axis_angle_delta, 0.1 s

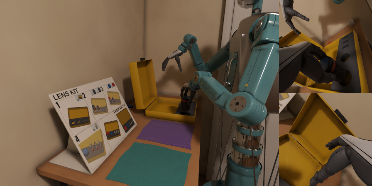R 455 -193 280, 0 0 -100, 100 5 0, 96, tips 15 -12 123, 21 106 124, 4 106 125. L 338 -9 127, 18 -26 -95, -47 83 -32, 49, tips 15 -15 124, 22 -79 125, 4 -79 125. Base. Camera 302 996 407, 30 -92 -24, -95 -31 0

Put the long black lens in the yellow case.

right position: 0.0 0.0 0.0; thumb: 0.0 0.0 0.0
left position: -0.2 -0.2 -1.0; rotation: -0.58 -0.16 -0.80 0.6; gripper: 3.4; thumb: 0.2 -3.1 -0.8; index: -0.1 1.9 -0.4; middle: 0.0 1.1 -0.2
